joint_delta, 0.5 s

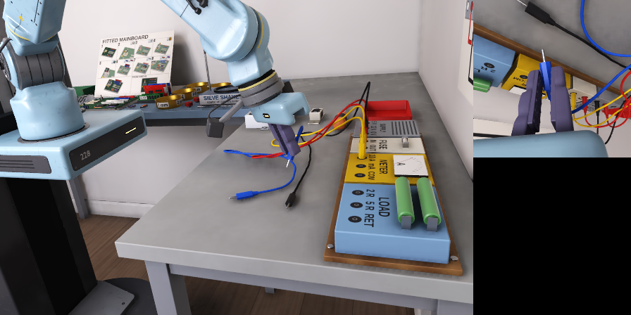R joints 31 52 26 90 -29 31 -53, 677 -122 90, 31 11 -94, -70 70 -15, 11. Torso joints 540. Base. Camera 814 -680 296, -35 87 -35, 94 33 -12

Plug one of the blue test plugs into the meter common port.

R618588654448591408475490
